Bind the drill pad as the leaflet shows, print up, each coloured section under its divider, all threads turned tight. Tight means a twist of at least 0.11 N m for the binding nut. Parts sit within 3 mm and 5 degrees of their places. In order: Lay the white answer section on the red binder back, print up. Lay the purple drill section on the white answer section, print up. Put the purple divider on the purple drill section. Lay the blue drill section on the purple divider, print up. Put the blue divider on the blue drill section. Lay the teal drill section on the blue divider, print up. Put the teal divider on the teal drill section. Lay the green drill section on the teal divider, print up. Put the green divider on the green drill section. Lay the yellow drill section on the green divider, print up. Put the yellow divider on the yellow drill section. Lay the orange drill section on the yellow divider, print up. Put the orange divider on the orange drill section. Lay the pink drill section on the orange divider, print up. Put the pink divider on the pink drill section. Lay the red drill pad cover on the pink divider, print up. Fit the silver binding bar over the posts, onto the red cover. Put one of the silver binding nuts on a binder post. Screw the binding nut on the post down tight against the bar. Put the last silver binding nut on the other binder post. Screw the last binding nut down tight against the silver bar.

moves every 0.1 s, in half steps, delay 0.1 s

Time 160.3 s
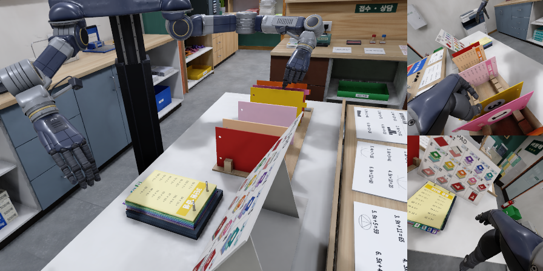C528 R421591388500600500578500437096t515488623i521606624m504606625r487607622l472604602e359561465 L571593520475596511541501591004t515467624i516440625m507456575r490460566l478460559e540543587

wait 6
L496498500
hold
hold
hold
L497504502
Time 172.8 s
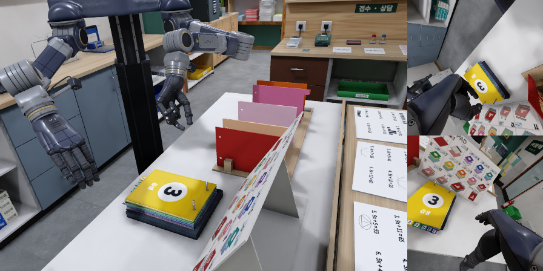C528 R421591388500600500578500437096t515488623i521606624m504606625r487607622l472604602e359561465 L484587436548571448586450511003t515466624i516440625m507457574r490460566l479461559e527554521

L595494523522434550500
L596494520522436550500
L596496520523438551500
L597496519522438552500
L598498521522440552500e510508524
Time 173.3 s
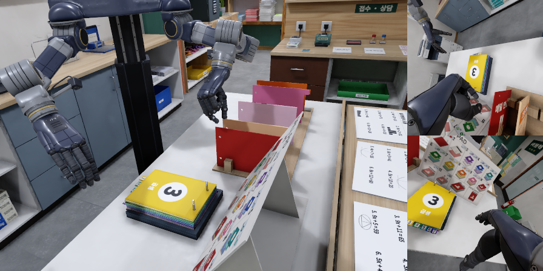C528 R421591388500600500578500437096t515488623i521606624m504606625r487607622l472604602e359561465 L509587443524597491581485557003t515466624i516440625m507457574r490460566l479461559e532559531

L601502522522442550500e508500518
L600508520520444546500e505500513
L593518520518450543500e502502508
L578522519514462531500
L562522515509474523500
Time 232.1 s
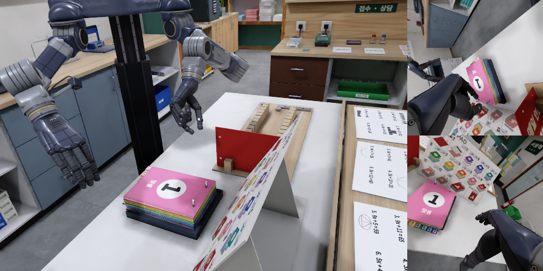C528 R421591388500600500578500437096t515488623i521606624m504606625r487607622l472604602e359561465 L491591436540580454591473532003t515467624i515440626m506457574r490460566l479461559e523575527

L591486497531440553500
L595492495530442552500
L595500495530442552500
L595504495530442552500
L592508495528446548500e507460480
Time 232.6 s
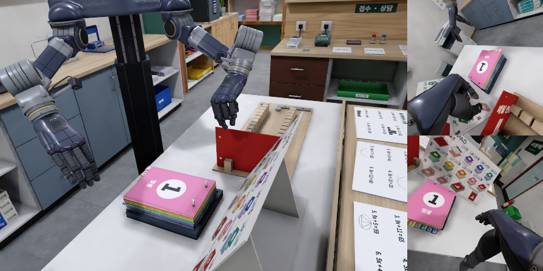C528 R421591388500600500578500437096t515488623i521606624m504606625r487607622l472604602e359561465 L515590436506600497568499574003t515467624i515440626m506457574r490460566l479461559e524569525

L588510495525454543500
L575512498519464533500
L557512499514474524500
L533508501509484511500
L514502504505492504500
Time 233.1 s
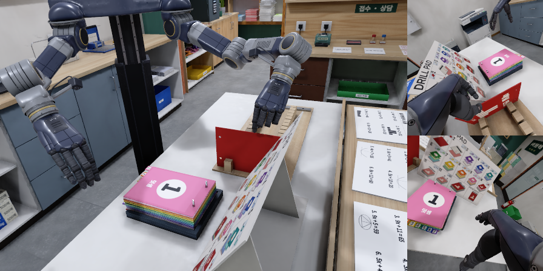C528 R421591388500600500578500437096t515488623i521606624m504606625r487607622l472604602e359561465 L532593435475596511542500591003t515467624i515440626m506457574r490460566l479461559e524559519

L504500502
hold
L497498502499500498500
hold
L498500504
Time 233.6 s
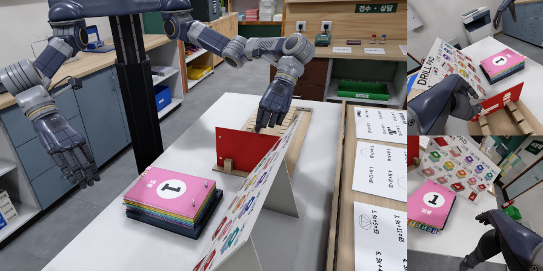C528 R421591388500600500578500437096t515488623i521606624m504606625r487607622l472604602e359561465 L533593435475596512541500591003t515467624i515440626m506457574r490460566l479461559e524559519

hold
hold
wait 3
L495498503
hold
hold
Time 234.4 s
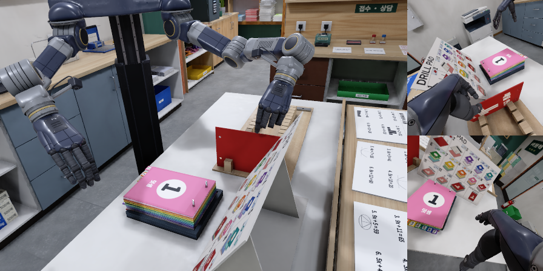C528 R421591388500600500578500437096t515488623i521606624m504606625r487607622l472604602e359561465 L532594435475596512541500591003t515467624i515440626m506457574r490460566l479461559e524559519

hold
L498504504
L497512506
L497520506
L498526504
L499524503
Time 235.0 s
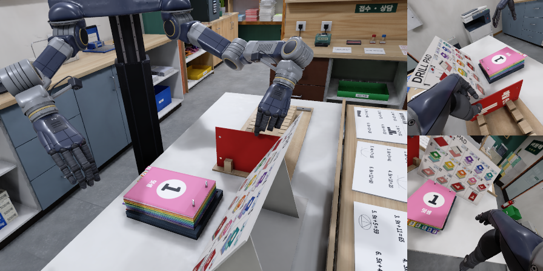C528 R421591388500600500578500437096t515488623i521606624m504606625r487607622l472604602e359561465 L532598436475596512541500591003t515467624i515440626m506457574r490460566l479461559e524562520

L498516504
L497506502
hold
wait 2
Lt500496500i501505500
hold
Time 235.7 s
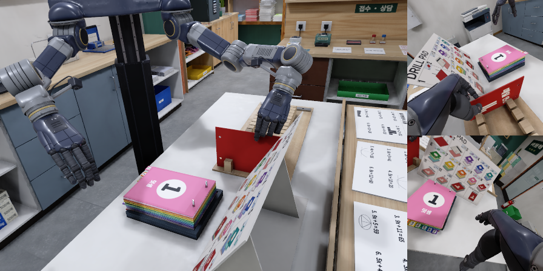C528 R421591388500600500578500437096t515488623i521606624m504606625r487607622l472604602e359561465 L532600436475596512541500591003t515467624i516440626m506457574r490460566l479461559e524563520

Lt500496500i501506500
Lt500496500i501506500
Lt500496500
Lt500496500
Lt501493498i501509497m500500499
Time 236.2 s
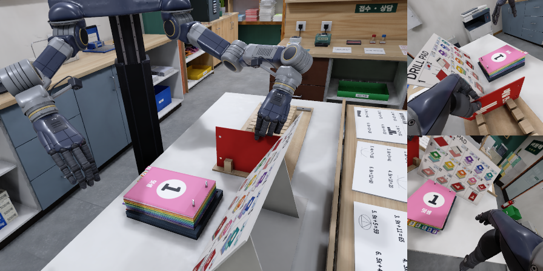C528 R421591388500600500578500437096t515488623i521606624m504606625r487607622l472604602e359561465 L532600436475596512541500591000t515461625i517447626m506457574r490460566l479461559e524563520

Lt502485494i503517493m500500497r500500497l500500497
Lt502478490i504524489
Lm500500497r500500497l501500497
L498490504t500477490i499523489m500500497r500500497l501499498
L498476504m500500497l501499498
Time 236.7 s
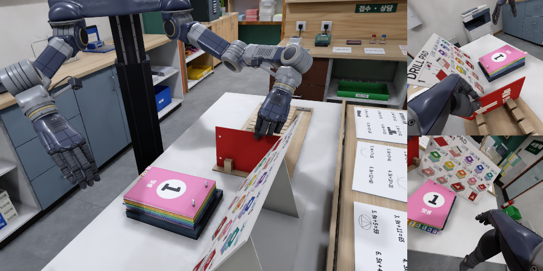C528 R421591388500600500578500437096t515488623i521606624m504606625r487607622l472604602e359561465 L532600436475596512541500591000t515460624i517449626m506457570r490460562l479460556e524563520

L496442505t504478490m500500497r500500497l500500498
L493400504m500500497r500500497l500500498
L485370506e509442492
L472360512499502498500m500500497r500499498l500499498e513436495
L460372519496508493500
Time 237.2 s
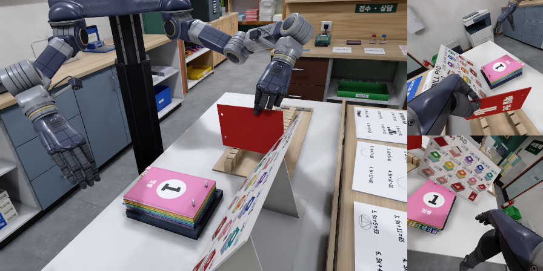C528 R421591388500600500578500437096t515488623i521606624m504606625r487607622l472604602e359561465 L529573437476596511541500591000t514460624i517449626m506457565r490460558l479460553e527552520

L448396522490516487500
L437430523485524479500m500499498r499499499l500499499
L428464524480534470500
L425488523476544459500
L424498521472552452500t506478491m500499500r500498499
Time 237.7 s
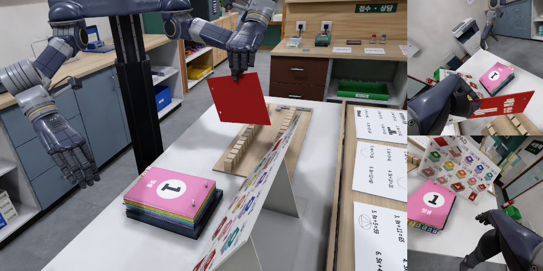C528 R421591388500600500578500437096t515488623i521606624m504606625r487607622l472604602e359561465 L514557442502600498564500577000t514460624i517449626m506456563r490459557l478458551e528552522

L426500516469556451500
L428502512468556449500e500512504
L430510507470556448500
L434518502470558448500
L434534495470558448500
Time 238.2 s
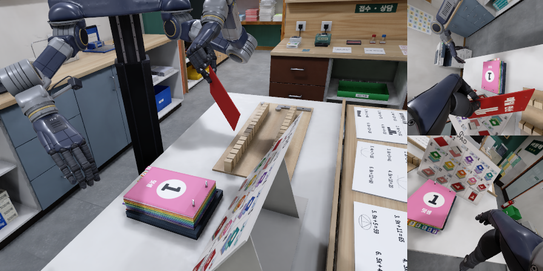C528 R421591388500600500578500437096t515488623i521606624m504606625r487607622l472604602e359561465 L496559443537583458591478536000t514460624i517449626m506455563r490457556l478458551e528557523

L437552488471558447500
L439570483473558446500e493534509
L443584478473558446500
L445592474473558446500
L449594469473560446500
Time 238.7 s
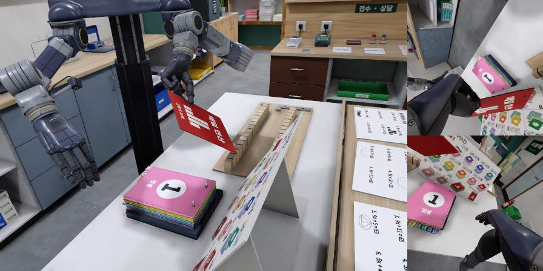C528 R421591388500600500578500437096t515488623i521606624m504606625r487607622l472604602e359561465 L480577435536546419578438499000t514460624i517449626m506455563r490457556l478458551e526567526

L453596467473558446500
L460596468475558445500
L470590473477554449500e498516513
L482582481478548455500
L491566489482540462500t507477490i504522490
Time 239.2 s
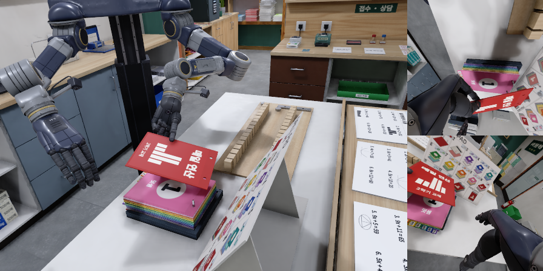C528 R421591388500600500578500437096t515488623i521606624m504606625r487607622l472604602e359561465 L468601427502515401536407487000t514460624i517449626m506455563r490457556l478458551e524574529

L499548494488530472500
L503530498493518483500
L504516500495510491500
L501506502
hold
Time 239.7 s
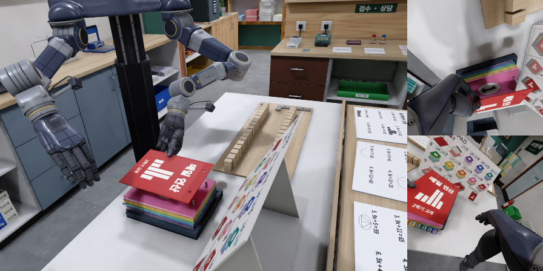C528 R421591388500600500578500437096t515488623i521606624m504606625r487607622l472604602e359561465 L467609426487508401519402490000t514460624i517449626m506455563r490457556l478458551e525575531

hold
hold
hold
L501498502
L503498501
hold
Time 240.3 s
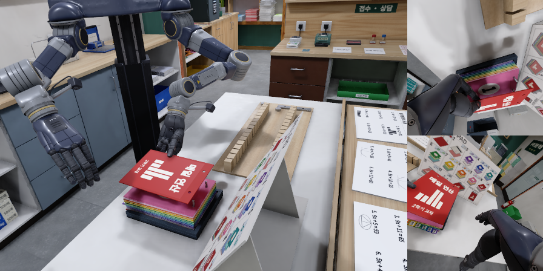C528 R421591388500600500578500437096t515488623i521606624m504606625r487607622l472604602e359561465 L468609425488508401519402489000t514460624i517449626m506455563r490457556l478458551e525575531

L499498503499500498500
L499498503
hold
hold
Lt508477490
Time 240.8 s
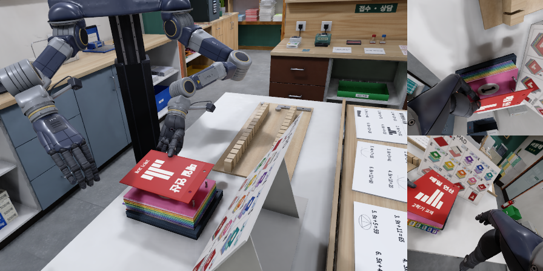C528 R421591388500600500578500437096t515488623i521606624m504606625r487607622l472604602e359561465 L468608425488508401519402490000t514460624i517449626m506455563r490457556l478458551e525574531

hold
hold
L499498503498498504500
L499500503496498505500
L499508503495498508500
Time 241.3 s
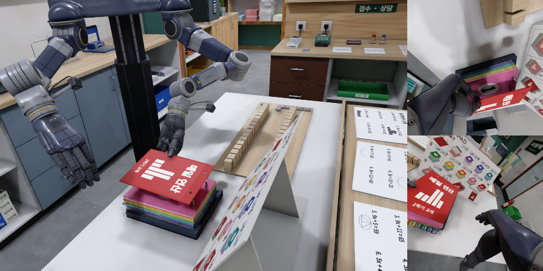C528 R421591388500600500578500437096t515488623i521606624m504606625r487607622l472604602e359561465 L468609425488507401521403491000t515460624i517449626m506455563r490457556l478458551e525576532

L500518504493496509500
L500522504495496508500
L499520505497498506500
L498510504
L499502503498500501500
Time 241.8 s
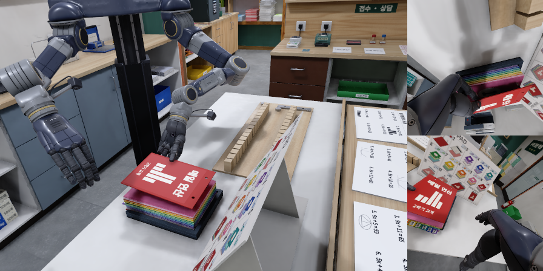C528 R421591388500600500578500437096t515488623i521606624m504606625r487607622l472604602e359561465 L468613426490503401527404495000t515460624i517449626m506455563r490457556l478458551e523581536

hold
hold
hold
L498498501
hold
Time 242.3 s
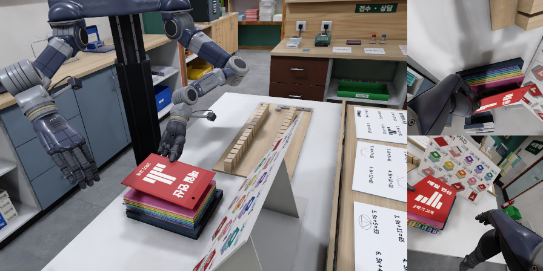C528 R421591388500600500578500437096t515488623i521606624m504606625r487607622l472604602e359561465 L468613426490502401527404495000t515460624i517449626m506455563r490457556l478458551e523581536

hold
hold
L499504503497500495500
L499510503495502491500
L498510501496502493500
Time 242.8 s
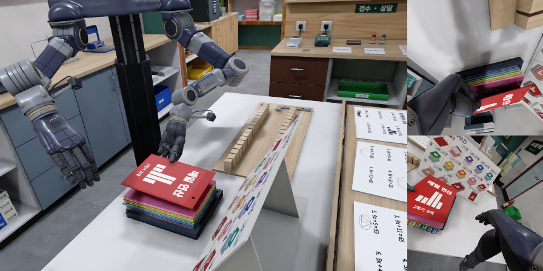C528 R421591388500600500578500437096t515488623i521606624m504606625r487607622l472604602e359561465 L467614426490501401524403496000t515460624i517449626m506455563r490457556l478458551e522583536

L500506500
L499504503499500498500
L499504503
L501504502499500503500
L501506502501500506500
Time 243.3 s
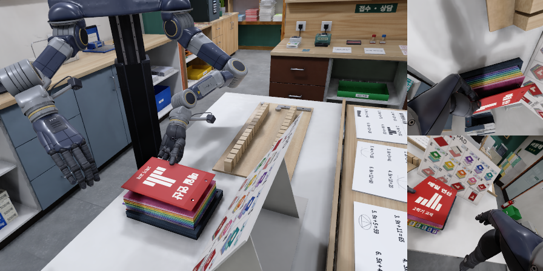C528 R421591388500600500578500437096t515488623i521606624m504606625r487607622l472604602e359561465 L468616426489500401523403497000t515460624i517449626m506455563r490457556l478458551e522584537

L501504502503500510500
L501502502504500511500
L501500502504500511500
L501500502502500508500
L501498502500500504500
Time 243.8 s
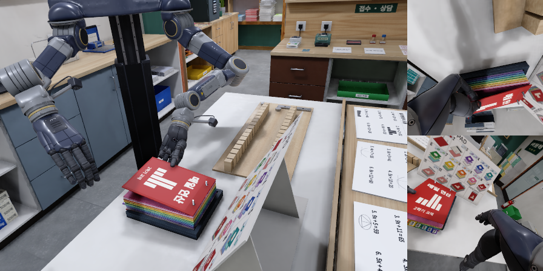C528 R421591388500600500578500437096t515488623i521606624m504606625r487607622l472604602e359561465 L468617426489503401532405494000t515460624i517449626m506455563r490457556l478458551e523582537

hold
L498498501
hold
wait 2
Lt504488496i501511496
L499500503t499500500i500501500
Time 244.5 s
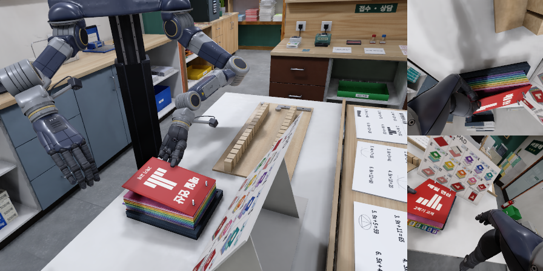C528 R421591388500600500578500437096t515488623i521606624m504606625r487607622l472604602e359561465 L468617425489503401532406494000t515460624i517449626m506455563r490457556l478458551e523581537

Lt500501500i500499500
Lt501502500i501497500
Lt502503499i500496500
Lt501505499i498486501m500501503r500501502l500501501
Lt501505499i498487499m500501506r500500504l500500503
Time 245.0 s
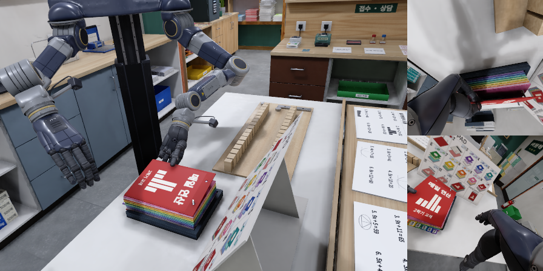C528 R421591388500600500578500437096t515488623i521606624m504606625r487607622l472604602e359561465 L468617425489503401532406494000t515465624i517448626m506455563r490457556l478458551e523582537

Lt500503500m500500506r500501504l500501503
Lt500499501m500499504r500503504l501502506
Li498492501m500500502r500502504
Lt500498500i498491502m500500502r500502504l500500503
Lm500500502r500500502l500500502
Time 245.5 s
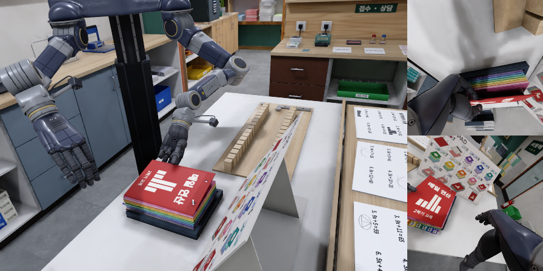C528 R421591388500600500578500437096t515488623i521606624m504606625r487607622l472604602e359561465 L468617426490502401532406494003t515467625i516443623m506455570r490460563l479461558e523581537

Li498490503m500500502r500500502
Li498489503m500500502
Lr500500502
Li498490502m500501501
L496506505i498490502m500501501
L495508508
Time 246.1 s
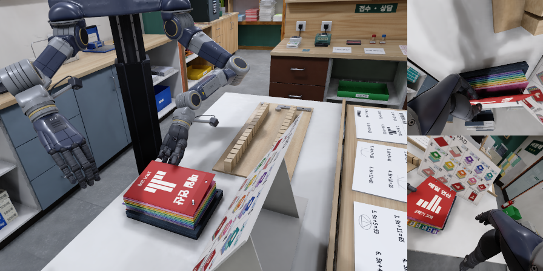C528 R421591388500600500578500437096t515488623i521606624m504606625r487607622l472604602e359561465 L468616426489502401532405494003t515467624i516441624m507456573r490460566l478461559e523581537

L491508517i498490502m500500501
L487508529i498490502
L485504534i498493502
L487504533
L491500524i499497501
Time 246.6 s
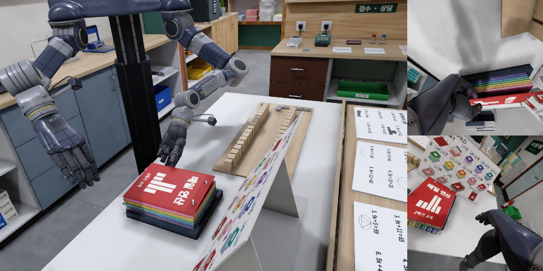C528 R421591388500600500578500437096t515488623i521606624m504606625r487607622l472604602e359561465 L466618431489503401532406494006t515466624i515434627m507456574r490460566l478461559e523585542

Li500504499
Li501507498
L499500503
Li501503499
hold
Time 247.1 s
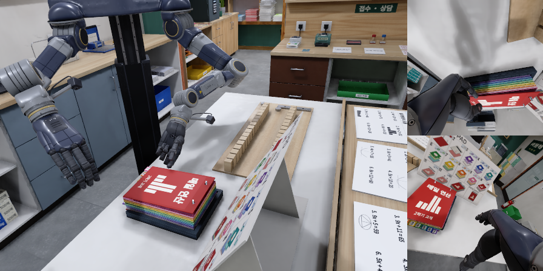C528 R421591388500600500578500437096t515488623i521606624m504606625r487607622l472604602e359561465 L465618433489503401532406494004t515467624i516439625m507456574r490460566l478461559e523586543

Li500501500
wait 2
L501480497505500497500
L506462490512498493500
L520452463526494485500e513424416
L534454436540492477500e497400384
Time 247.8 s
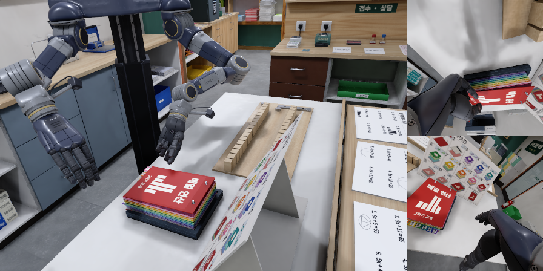C528 R421591388500600500578500437096t515488623i521606624m504606625r487607622l472604602e359561465 L468612430492514401527405485004t515467624i516440625m507456574r490460566l478461559e525577534

L537466418543492475500e471398376
L538482415542490477500e445414384
L537496420538488482500
L534504431533488485500
L529514446527490487500
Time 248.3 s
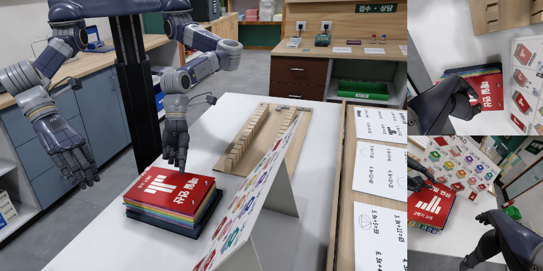C528 R421591388500600500578500437096t515488623i521606624m504606625r487607622l472604602e359561465 L478610408507549413511413452004t515467624i516440625m507456574r490460566l478461559e511556505

L520524463520492491500
L512526481512494493500
L507514496
hold
hold
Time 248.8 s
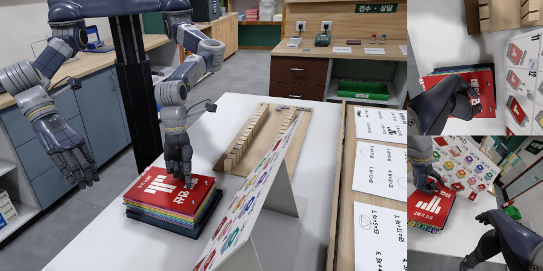C528 R420591388500600500578500437096t515488623i521606624m504606625r487607622l472604602e359561465 L481615403513557419509418443004t515467624i516440625m507456574r490460566l478461559e500555499

hold
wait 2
L501500502
L504500502
hold
L500498507
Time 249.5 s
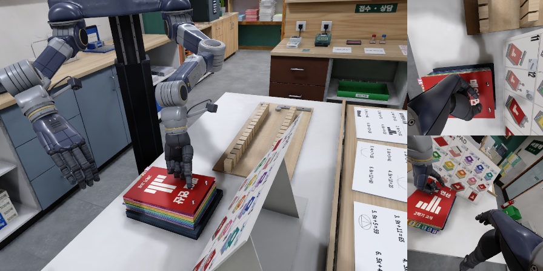C528 R421591388500600500578500437096t515488623i521606624m504606625r487607622l472604602e359561465 L482615402513557419509418443004t515467624i516440625m507456574r490460566l478461559e500555499

L497500506
L496502505
L496500500
L497500499
hold
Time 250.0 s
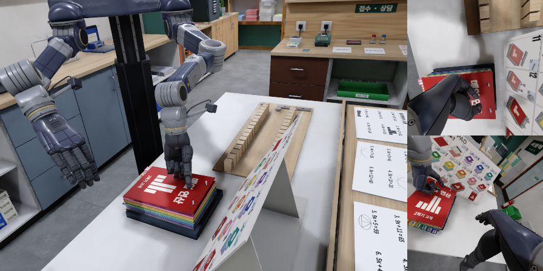C528 R421591388500600500578500437096t515488623i521606624m504606625r487607622l472604602e359561465 L481616403513557419509418443003t515467624i516440625m507456574r490460566l478461559e500555499

L500502500
L503500501
hold
L502498503
L501500506
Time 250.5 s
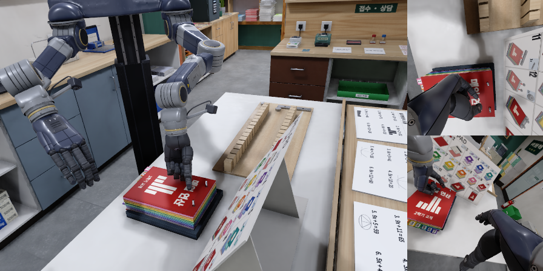C528 R421591388500600500578500437096t515488623i521606624m504606625r487607622l472604602e359561465 L481616402513557419509418443003t515467624i516440625m507456574r490460566l478461559e500556499

hold
L503502505
hold
L501502506
L497500506
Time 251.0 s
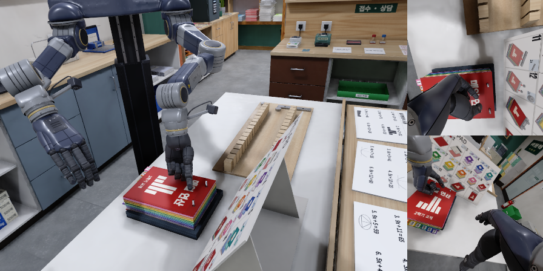C528 R421591388500600500578500437096t515488623i521606624m504606625r487607622l472604602e359561465 L482617403513557419509418443003t515467624i516440625m507456574r490460566l478461559e500556499

L496500505
L494498501
L496498500
L499500498
L501500497
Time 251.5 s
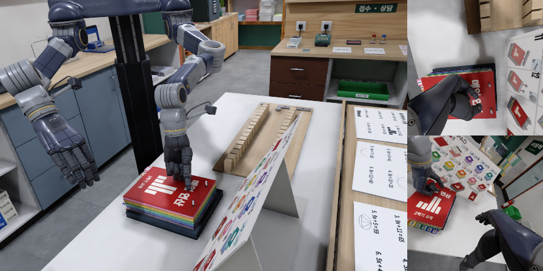C528 R421591388500600500578500437096t515488623i521606624m504606625r487607622l472604602e359561465 L481617403513557419509418443003t515467624i516440625m507456574r490460566l478461559e499556499

L503500501
L505500501
L503500505
L500500507
hold
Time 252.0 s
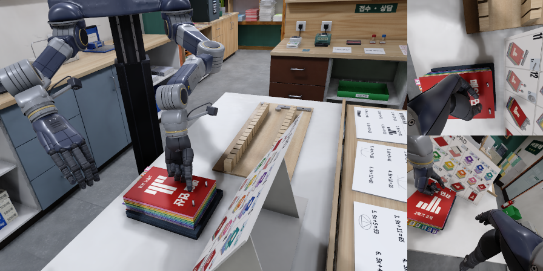C528 R421591388500600500578500437096t515488623i521606624m504606625r487607622l472604602e359561465 L482617402513557419509418443003t515467624i516440625m507456574r490460566l478461559e499556499

hold
hold
L499492503i500498500
L499482503
L499452503
L499424503
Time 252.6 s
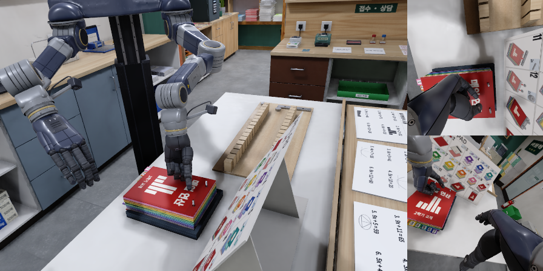C528 R421591388500600500578500437096t515488623i521606624m504606625r487607622l472604602e359561465 L481615403513557419509418443004t515467624i516439625m507456574r490460566l478461559e500555499

L497410499i500501500
L494414497
L492438498501500497500
L495464499
L497484499
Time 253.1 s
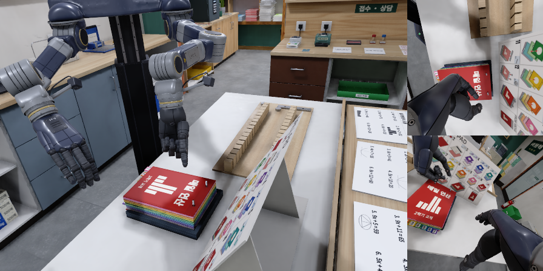C528 R421591388500600500578500437096t515488623i521606624m504606625r487607622l472604602e359561465 L480595402513557419508418443003t515467624i516440625m507456574r490460566l478461559e500546497

hold
hold
hold
Lt500502501i499497501
Lt500511503i499486503
Lt500526502i499470502
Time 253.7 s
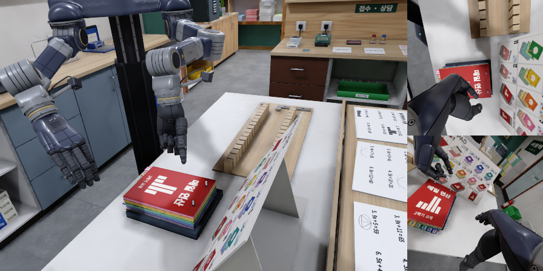C528 R421591388500600500578500437096t515488623i521606624m504606625r487607622l472604602e359561465 L480594401514557419508418443009t515470625i515435627m507456574r490460566l478461559e499546497

Lt500537499i499463498
Lt500534496i500470495
hold
Li501493498
hold
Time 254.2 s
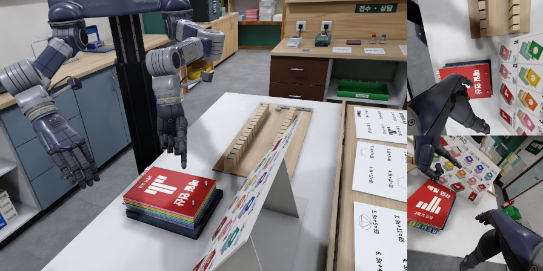C528 R421591388500600500578500437096t515488623i521606624m504606625r487607622l472604602e359561465 L480594401514557419508418443071t515511623i515395623m507456574r490460566l478461559e499546497

hold
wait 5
L504498502
L512496505500494500500
L525494506499488503500
L537492508498482504500
